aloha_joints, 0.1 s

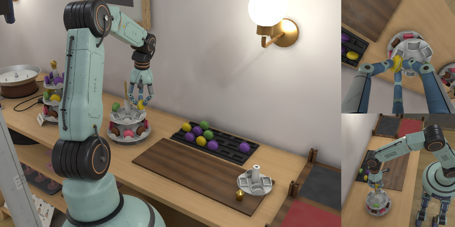R joints 73 21 98 18 57 -90, 173 -466 1029, 12 1 -99, 98 14 12, 22, tips 0 -20 146, 16 9 147, -17 9 146. Torso joints 263. Base. Camera -681 469 1656, 53 -70 -48, -80 -59 -1
[1.272, 0.375, 1.718, 0.308, 1.003, -1.572, 0.16, 0.000, -0.020, 0.146, 0.016, 0.009, 0.147, -0.017, 0.009, 0.146, 0.263, 0.000, 0.000, 0.000]

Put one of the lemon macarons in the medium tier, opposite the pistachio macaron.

[1.253, 0.370, 1.717, 0.306, 1.006, -1.581, 0.05, 0.000, -0.017, 0.145, 0.011, 0.006, 0.145, -0.013, 0.007, 0.144, 0.263, 0.000, 0.000, 0.000]
